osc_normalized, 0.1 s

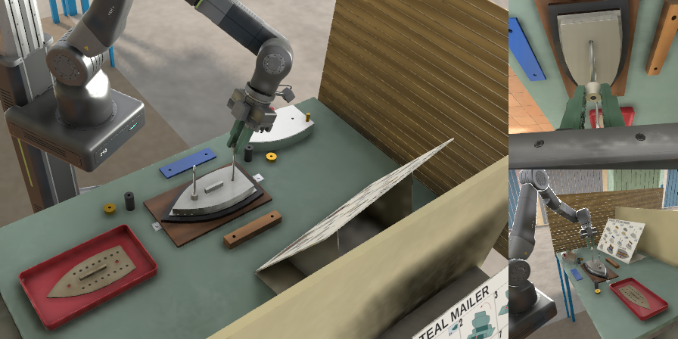R 553 -34 152, -17 -37 -91, 91 -41 0, 17. Base. Camera 1009 -903 1036, -30 65 -70, 87 48 7

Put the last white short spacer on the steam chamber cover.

[0.000, -0.001, -0.015, 0.000, 0.000, 0.000, 1.00, 0.000, 0.000, 0.000]
